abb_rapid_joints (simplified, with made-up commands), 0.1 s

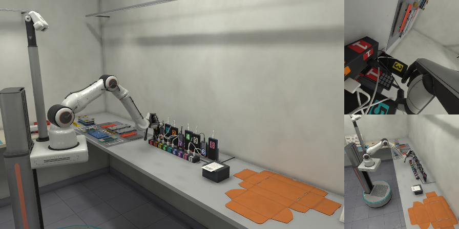R joints -25 58 90 -15 -64 -50, 788 438 934, 96 25 -16, -25 97 1, 10, tips 24 45 154, 24 91 156, 9 62 106, -14 58 93, -30 55 85. Torso joints 578. Base. Camera 148 -1640 1538, 32 92 -24, 94 -33 -1
MoveAbsJ [-25.4,57.7,89.9,-15.0,-64.4,-49.5], v10, fine, tool0;
g_MoveTo 9.5;
Set_thumb [24.0,45.5,154.4];
Set_index [24.5,90.9,156.4];
Set_middle [9.0,61.7,105.9];
Set_ring [-14.3,57.9,93.1];
Set_little [-30.2,55.3,84.6];
Set_torso [577.6];
Set_base [0.0,0.0,0.0];

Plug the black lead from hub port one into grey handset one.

MoveAbsJ [-26.0,56.1,91.9,-13.1,-64.7,-50.7], v80, fine, tool0;
g_MoveTo 11.9;
Set_thumb [24.0,45.6,154.4];
Set_index [23.0,94.9,160.0];
Set_middle [8.8,61.2,105.2];
Set_ring [-14.4,57.5,93.3];
Set_little [-29.8,55.6,84.5];
Set_base [0.2,0.1,0.0];
